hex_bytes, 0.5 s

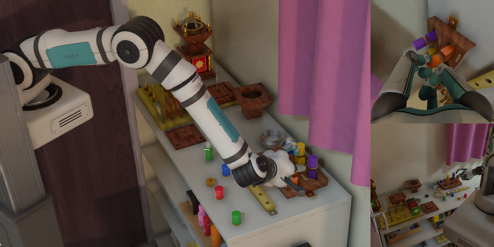R 216 1028 1292, 52 53 67, -85 26 46, 20, tips 0 -14 146, -22 7 87, -9 -14 111, -13 18 151, -39 -13 146. Base. Camera 1115, -4 55 83, 100 8 0

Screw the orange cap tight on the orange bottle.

7FB82D80BC57975ADEF7B800800800800800800800800800800800800800800800800800800
